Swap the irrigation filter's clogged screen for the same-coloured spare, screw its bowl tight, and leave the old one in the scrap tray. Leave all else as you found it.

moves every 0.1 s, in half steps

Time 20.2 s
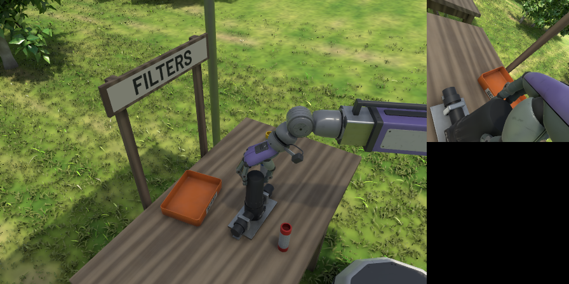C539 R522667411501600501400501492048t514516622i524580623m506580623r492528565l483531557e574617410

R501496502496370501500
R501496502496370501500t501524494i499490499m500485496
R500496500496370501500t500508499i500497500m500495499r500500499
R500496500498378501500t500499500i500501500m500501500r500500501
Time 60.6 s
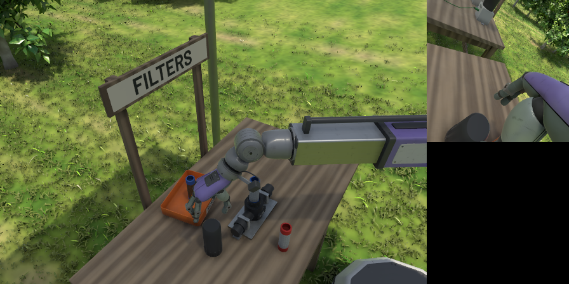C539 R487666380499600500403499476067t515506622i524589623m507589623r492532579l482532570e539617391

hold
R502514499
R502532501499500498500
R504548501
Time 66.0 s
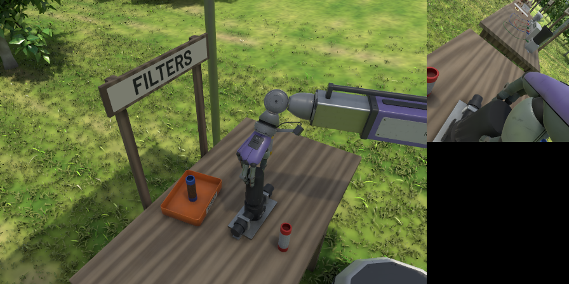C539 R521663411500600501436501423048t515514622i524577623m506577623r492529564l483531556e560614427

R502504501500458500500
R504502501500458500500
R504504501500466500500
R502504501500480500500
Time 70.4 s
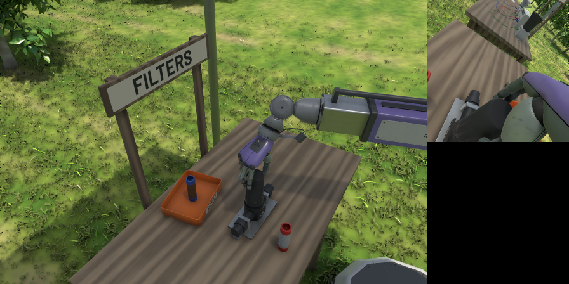C539 R522666411500600501430501429058t515511622i524584623m507584623r491532578l482532570e563616426

R501496502496414501500t500505500i500496500m500495500
R501496502498458499500t500508500i500492500m500491500
Rt500509500i500491500m500495500
R502498501t499499500i499501500m500499500
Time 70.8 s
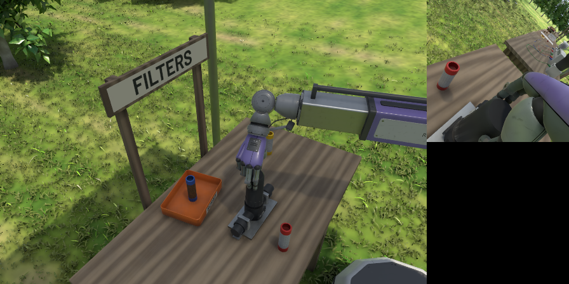C539 R521665411500600500462500408051t516514623i524580623m507580623r491532578l482532570e553616431

Rt500511498i499495500m499494498r500499498l501500499
Rt501524494i498489499m499487496r501499496l501499497
Rt502533490i498483498m499482495l502499496
R502498501500524500500r500499496l502499496
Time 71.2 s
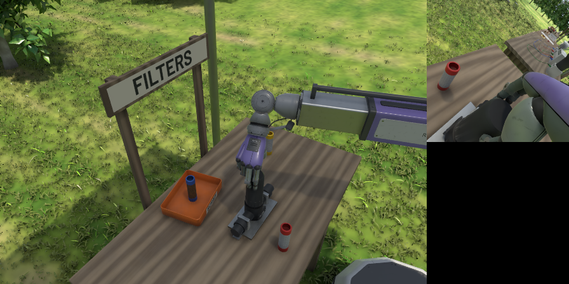C539 R521666411500600500461500408048t515515622i524579623m506578623r492531575l483531567e553616431

R502498501500568500500t503533490i499482498m500482495r500499496l502500496
R502498501500608500500r500499496l501499496
R502498501501626502500r500499496l501499496
R502498501501628502500r500499496l500499496
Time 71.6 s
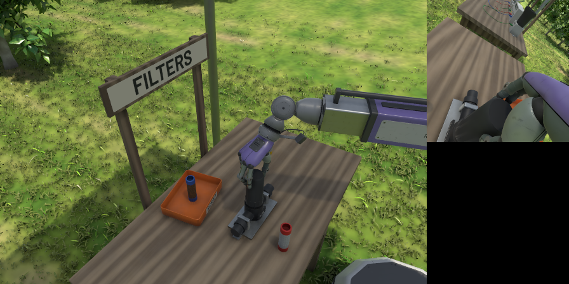C539 R521666411501600500413501451048t515516622i525579623m506578623r492530571l484530561e566616424

R504498501501630502500r500499496
R504498501501628502500
R502498499501630502500r500499496l500501499
R502498499502630501500
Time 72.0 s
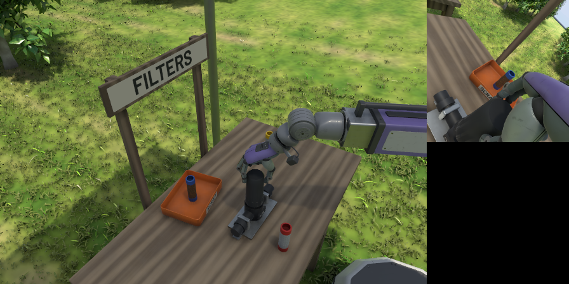C539 R521666411500600499405501531048t515516622i525579623m506579623r492528568l483530559e574616407

R502498499502630501500i497482497r500500496l500501499
R502498499502630499500
R502498501502630499500
R502498501502630499500r500500497l501500499
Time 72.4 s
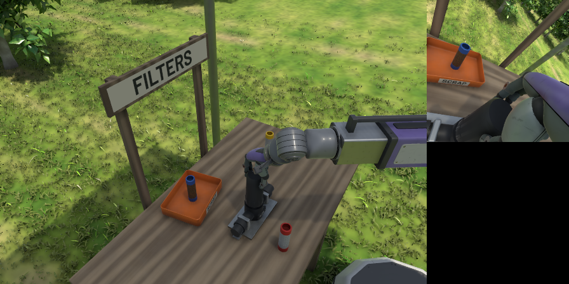C539 R521666411499600499460501592048t515516622i524579623m506579623r492529566l483531557e564616390

R502498501502630499500
R502498501501630498500t502517496i499491499m500491498r500500499
R502498499499630498500t500501500i500501500m500501500r500500501l500500501
R502498499499606498500t500499500
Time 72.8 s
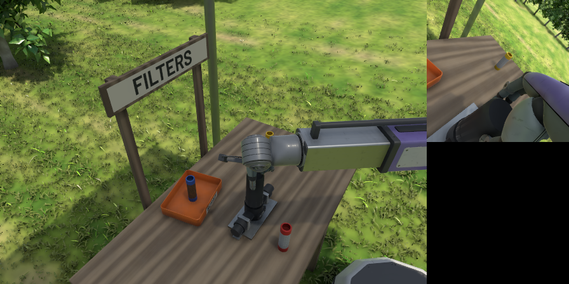C539 R521666411498600500541501591051t515514622i525580623m506580623r492528565l483531556e542616386

R502496499501562498500
R502498501i499500500m500500499
R502498501499504498500t501499500i500501500m500501500
R502498501499476498500t501495500i500505500m500504500r500500501l500500501
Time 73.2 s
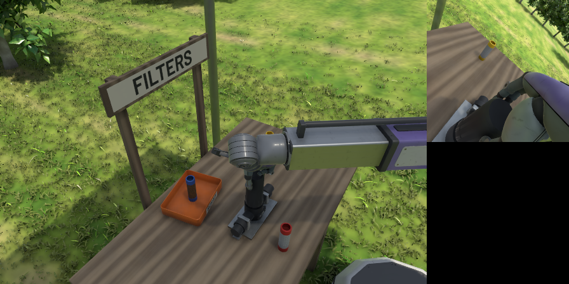C539 R521666411499600500556500583053t514513622i524581623m506581622r492528566l483531557e535616387

R502498501500432500500i500505500m500504500r500500503l499501505
R502498501500392500500t500498500i500503500m500503500l500499507
R504498501500374500500i499499500m500501500r499502506l500501509
R504496499500370500500t500502500m500499500r499502506l500500504
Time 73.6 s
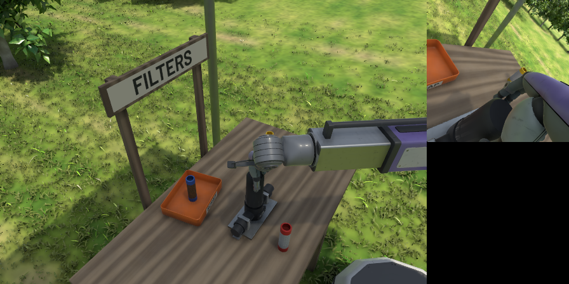C539 R521666411500600500503500600060t515510622i524585623m506585623r492529570l483530563e549617385

R504496499501370502500r499502506l500501503
R502496501501370502500l500501502
R503498503501370502500r500501503l500501502
R502498501499370502500r500501502l500501505
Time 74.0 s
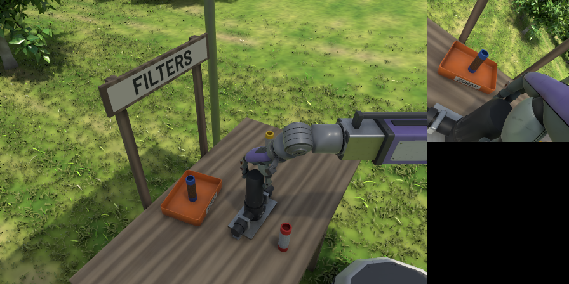C539 R522666411502600500421501561058t515511622i523584623m506584623r491531577l482532567e569617395

R502496501499370502500
R502496501499370504500
R501496504499372502500
R501496504497372503500
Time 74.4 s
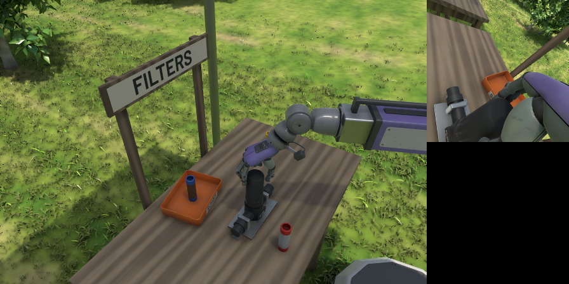C539 R522666411501600501400501493058t515511622i523584623m506584623r491532578l482532570e574617412

R501496502496370501500
R501496502496370501500
R501496502498370501500
R501496502498394501500t500503500i500495500m500497500
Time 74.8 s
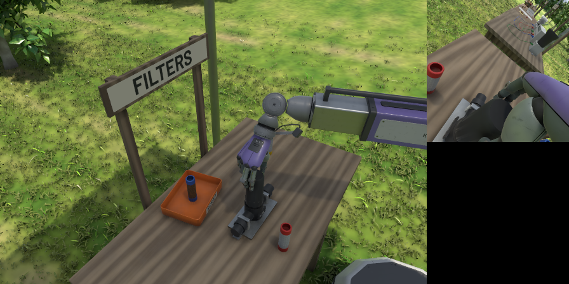C539 R522666411500600501446501416058t515511622i523584623m506584623r491532578l482532570e560617428

R501496502498436501500t500507500i500494500m500493500
R502498501498474499500t500510500i500494500m500490500
R502498501498494499500t500499500i500499500m500495500
Rt500509498i500493500m500496499r500499498l500500499
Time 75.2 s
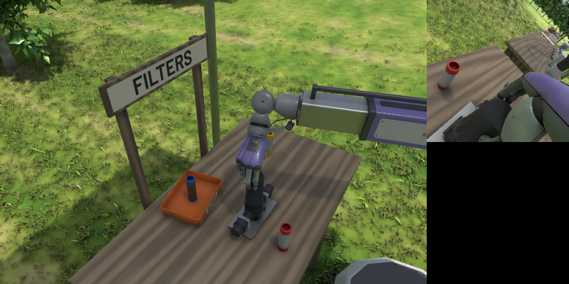C539 R521666411500600500462500407052t515513623i524580623m506580623r491532578l482532570e553617431

R502498501t501523494i499487499m500490497r500499496l501500497
Rt503534490i499482498m500484496l502499496
R502498501500508500500t502532491r500499496l502499496
R502498501500546500500t503533490i498481497m500482495r500499496l502499496
R504498501500590500500r500499496l501499496
